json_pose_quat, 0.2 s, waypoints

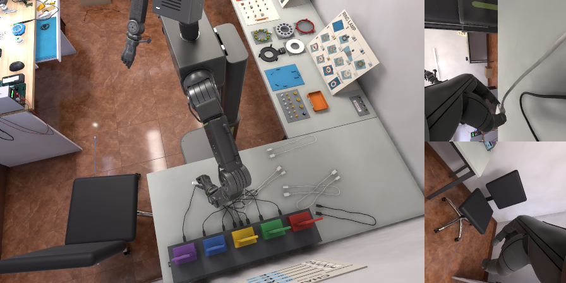R 336 -340 1039, 39 -18 -90, 42 91 0, 15, tips 13 20 105, 13 59 105, 6 37 62, -8 34 55, -18 33 50. L 177 362 832, 65 -26 -71, 37 93 0, 5, tips 12 -27 104, 13 -51 105, 5 -38 54, -9 -35 48, -18 -35 44. Base. Camera 187 657 2103, -11 -36 -93, -95 32 -1
{"right": {"position": [0.336, -0.340, 1.039], "rotation": [0.215, 0.211, 0.952, -0.046], "gripper": 0.015, "thumb": [0.013, 0.020, 0.105], "index": [0.013, 0.059, 0.105], "middle": [0.006, 0.037, 0.062], "ring": [-0.008, 0.034, 0.055], "little": [-0.018, 0.033, 0.050]}, "left": {"position": [0.177, 0.362, 0.832], "rotation": [0.372, 0.175, 0.909, -0.072], "gripper": 0.005, "thumb": [0.012, -0.027, 0.104], "index": [0.013, -0.051, 0.105], "middle": [0.005, -0.038, 0.054], "ring": [-0.009, -0.035, 0.048], "little": [-0.018, -0.035, 0.044]}, "base": [0.000, 0.000, 0.000]}

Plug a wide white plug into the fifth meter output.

{"right": {"position": [0.337, -0.340, 1.039], "middle": [0.006, 0.036, 0.061], "little": [-0.018, 0.033, 0.049]}, "left": {"position": [0.209, 0.385, 0.834], "rotation": [0.382, 0.030, 0.923, -0.014], "gripper": 0.000, "thumb": [0.015, -0.040, 0.100], "index": [0.016, -0.037, 0.101], "ring": [-0.009, -0.035, 0.047], "little": [-0.018, -0.035, 0.043]}}
